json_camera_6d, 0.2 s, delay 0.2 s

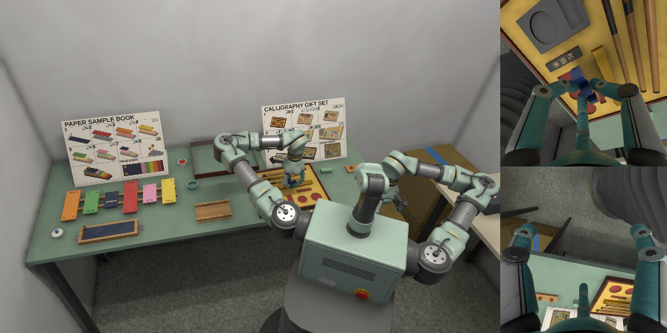R 510 165 1388, -1 74 67, -100 -4 3, 142, tips 0 -82 147, 71 41 147, -71 41 147. L 178 75 1521, -2 74 67, -29 -64 71, 16, tips 0 19 146, 12 -9 144, -12 -9 145. Base. Camera 1159, 1 -74 -67
{"right": {"position": [0.510, 0.165, 1.388], "rotation": [-0.047, 0.671, -0.740, -0.999, -0.041, 0.026], "gripper": 0.142, "thumb": [0.000, -0.082, 0.147], "index": [0.071, 0.041, 0.147], "middle": [-0.071, 0.041, 0.147]}, "left": {"position": [0.178, 0.075, 1.521], "rotation": [-0.958, 0.179, -0.225, -0.287, -0.643, 0.710], "gripper": 0.016, "thumb": [0.000, 0.019, 0.146], "index": [0.012, -0.009, 0.144], "middle": [-0.012, -0.009, 0.145]}, "base": [0.000, 0.000, 0.000]}

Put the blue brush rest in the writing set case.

{"right": {"position": [0.510, 0.165, 1.388], "rotation": [-0.047, 0.671, -0.740, -0.999, -0.042, 0.026], "gripper": 0.142, "thumb": [0.000, -0.082, 0.147], "index": [0.071, 0.041, 0.147], "middle": [-0.071, 0.041, 0.147]}, "left": {"position": [0.247, 0.082, 1.554], "rotation": [-0.968, 0.161, -0.191, -0.250, -0.653, 0.715], "gripper": 0.002, "thumb": [0.000, 0.013, 0.144], "index": [0.010, -0.006, 0.143], "middle": [-0.009, -0.005, 0.143]}, "base": [0.000, 0.000, 0.000]}
